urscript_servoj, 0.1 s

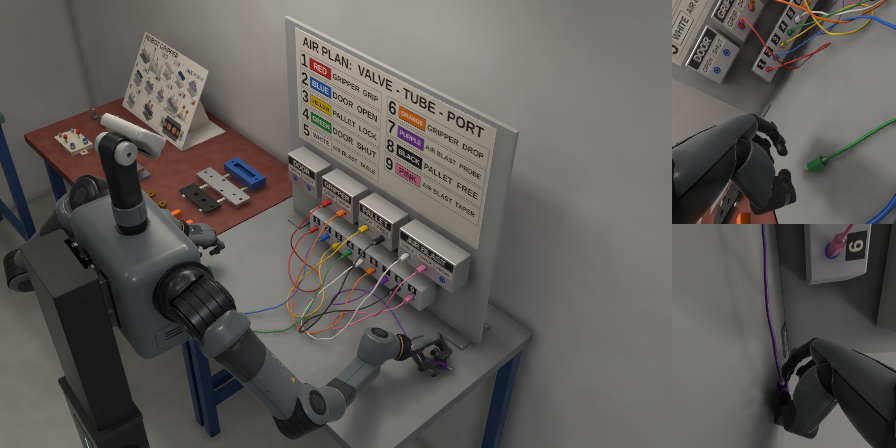R joints 16 41 -45 75 -37 -45 54, 638 -358 6, 35 -66 -67, 94 27 23, 3, tips 17 31 107, 25 58 108, 6 45 64, -14 43 57. L joints -44 28 -9 136 -3 -47 8, 349 337 53, 12 26 -96, -98 17 -8, 8, tips 17 -29 107, 25 -63 109, 6 -44 75, -13 -40 66. Torso joints 762. Base. Camera -334 -1164 1485, 47 61 -63, 79 -61 0
servoj([0.2837, 0.7169, -0.7883, 1.3034, -0.6405, -0.7877, 0.9459]) # right
rq_move(246) # right
set_thumb([0.017, 0.031, 0.107]) # right
set_index([0.025, 0.058, 0.108]) # right
set_middle([0.006, 0.045, 0.064]) # right
set_ring([-0.014, 0.043, 0.057]) # right
servoj([-0.7647, 0.4924, -0.1577, 2.3743, -0.0532, -0.8248, 0.1368]) # left
rq_move(233) # left
set_thumb([0.017, -0.029, 0.107]) # left
set_index([0.025, -0.063, 0.109]) # left
set_middle([0.006, -0.044, 0.075]) # left
set_ring([-0.013, -0.040, 0.066]) # left
set_torso([0.762])
set_base([0.000, 0.000, 0.0000])

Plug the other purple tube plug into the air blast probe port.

servoj([0.2873, 0.7614, -0.8001, 1.3742, -0.5589, -0.8159, 0.8826]) # right
rq_move(255) # right
set_thumb([0.020, 0.044, 0.102]) # right
set_index([0.024, 0.046, 0.101]) # right
set_middle([0.006, 0.045, 0.065]) # right
set_ring([-0.014, 0.043, 0.058]) # right
servoj([-0.7668, 0.4916, -0.1574, 2.3728, -0.0536, -0.8204, 0.1364]) # left
set_thumb([0.017, -0.029, 0.108]) # left
set_index([0.025, -0.064, 0.109]) # left
set_middle([0.006, -0.044, 0.074]) # left
set_torso([0.763])
